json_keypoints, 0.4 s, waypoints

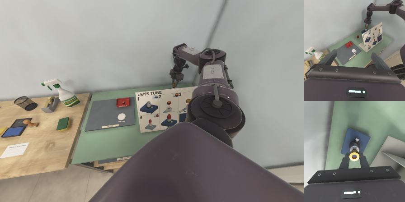R 380 -691 132, 0 0 -100, -95 30 0, 29. L 489 108 563, 12 -81 -57, -99 -9 -7, 110. Base. Head -50 51. Camera 105 -61 709, 40 -49 -77, -77 -64 0
{"right": {"points": [379.6, -691.3, 252.1, 403.4, -698.7, 132.2, 356.7, -683.8, 132.1]}, "left": {"points": [474.4, 205.4, 631.9, 424.1, 102.0, 558.4, 553.1, 114.1, 568.0]}, "base": [0.0, 0.0, 0.000], "head": [-0.874, 0.882]}

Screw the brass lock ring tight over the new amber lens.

{"right": {"points": [378.4, -692.1, 246.5, 388.6, -695.1, 126.5, 369.6, -688.7, 126.4]}, "left": {"points": [473.4, 205.0, 632.2, 423.2, 101.6, 558.7, 552.3, 113.6, 568.5]}, "base": [0.0, 0.3, 0.000]}
